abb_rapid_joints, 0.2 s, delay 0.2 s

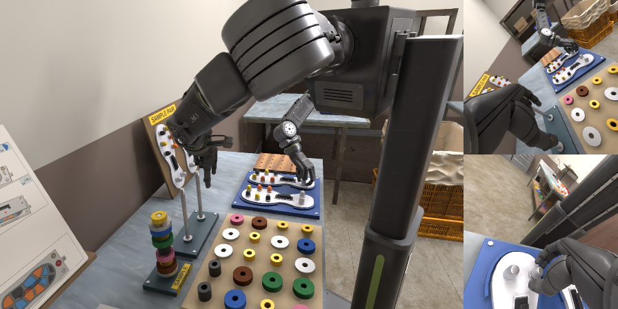R joints 55 34 -111 105 87 -64 -102, 220 -104 44, 1 1 -100, -99 16 -1, 27, tips 12 19 105, 20 59 105, 6 59 105, -8 34 55, -18 32 50. L joints 72 113 -106 133 108 -36 -59, 264 341 238, 0 0 -100, -54 84 0, 38, tips 13 -5 104, 12 -73 105, 5 -36 63, -9 -33 55, -18 -33 50. Torso joints 876. Base. Camera -195 779 572, 61 -69 -40, -76 -65 -3
T_ROB_R: MoveAbsJ [54.6,33.8,-111.2,104.9,86.7,-64.3,-101.8], vmax, fine, tool0;
T_ROB_R: g_MoveTo 26.6;
T_ROB_R: Set_thumb [12.0,19.3,104.8];
T_ROB_R: Set_index [20.2,58.5,104.8];
T_ROB_R: Set_middle [5.5,58.6,104.8];
T_ROB_R: Set_ring [-8.4,34.3,55.1];
T_ROB_R: Set_little [-18.1,32.4,49.7];
T_ROB_L: MoveAbsJ [72.4,113.4,-105.6,133.0,108.0,-35.9,-58.9], vmax, fine, tool0;
T_ROB_L: g_MoveTo 37.7;
T_ROB_L: Set_thumb [12.6,-4.6,104.3];
T_ROB_L: Set_index [12.4,-73.5,105.2];
T_ROB_L: Set_middle [5.5,-36.2,62.6];
T_ROB_L: Set_ring [-8.8,-33.4,55.2];
T_ROB_L: Set_little [-18.3,-32.6,49.9];
Set_torso [876.3];
Set_base [0.0,0.0,0.0];

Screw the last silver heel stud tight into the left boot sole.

T_ROB_R: MoveAbsJ [66.9,13.1,-130.0,102.0,88.2,-73.2,-125.1], vmax, fine, tool0;
T_ROB_R: g_MoveTo 13.8;
T_ROB_R: Set_thumb [13.0,26.3,104.9];
T_ROB_R: Set_index [20.2,52.4,105.4];
T_ROB_R: Set_middle [5.5,51.5,105.4];
T_ROB_R: Set_ring [-8.4,34.4,54.5];
T_ROB_R: Set_little [-17.7,32.5,49.0];
T_ROB_L: MoveAbsJ [72.4,113.4,-105.7,133.1,107.9,-35.7,-58.9], vmax, fine, tool0;
T_ROB_L: g_MoveTo 37.5;
T_ROB_L: Set_thumb [12.2,-3.9,104.3];
T_ROB_L: Set_index [12.2,-74.2,105.3];
T_ROB_L: Set_middle [5.5,-36.2,62.7];
T_ROB_L: Set_ring [-8.8,-33.4,55.3];
T_ROB_L: Set_little [-18.1,-32.6,50.0];
